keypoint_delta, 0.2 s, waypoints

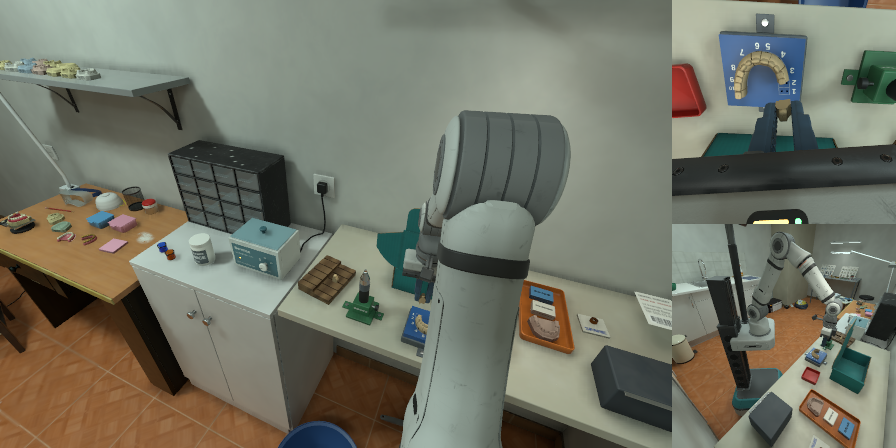R 211 583 544, 1 100 -1, -96 1 28, 14. Base. Camera 692, 0 56 83, 100 0 0

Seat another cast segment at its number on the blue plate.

R500526500496500501504500499
